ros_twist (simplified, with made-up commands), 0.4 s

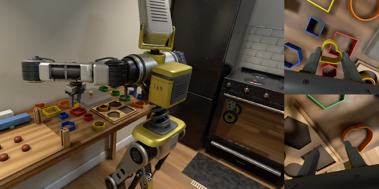R 309 -146 77, -5 2 -100, -30 -95 -1, 54. L 415 196 85, 10 4 -99, 30 -95 0, 44. Base. Camera -483 687 588, 59 -71 -39, -74 -67 10

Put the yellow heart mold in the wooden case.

right_twist: {linear: {x: -0.055, y: -0.177, z: -0.015}, angular: {x: 0.02, y: 0.04, z: -0.12}}
right_gripper: {position: 0.054}
left_twist: {linear: {x: -0.161, y: -0.184, z: -0.011}, angular: {x: -0.02, y: 0.01, z: 0.58}}
left_gripper: {position: 0.039}
cmd_vel: {linear: {x: 0.000, y: 0.000}, angular: {z: 0.000}}
